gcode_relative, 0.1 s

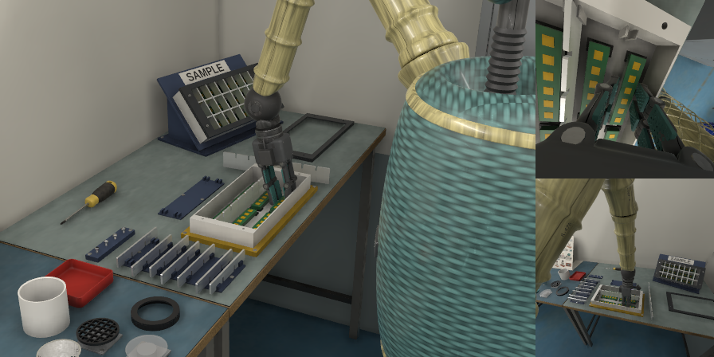R 445 -526 30, -24 5 -97, -95 22 24, 29. Base. Camera 185 1009 790, 17 -89 -42, -98 -20 2

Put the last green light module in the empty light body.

G91 G1 X1.3 Y0.2 Z7.9
